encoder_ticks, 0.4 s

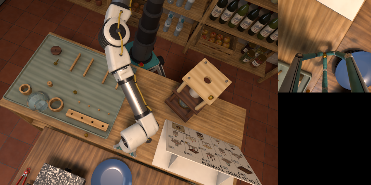R joints 70 43 -94 44 92 -67 55, 636 -540 15, 0 0 -100, 60 -80 0, 14, tips 0 -13 199, 12 6 199, -11 8 199. Torso joints 448. Base. Camera 709 -683 1037, -27 31 -91, 50 85 15
2843,2542,979,2554,3098,1290,2670,14,0,-13,199,12,6,199,-11,8,199,448,0,0,2048

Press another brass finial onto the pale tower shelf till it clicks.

2871,2582,979,2628,3083,1266,2705,0,0,-8,198,6,3,197,-6,5,197,448,0,0,2048
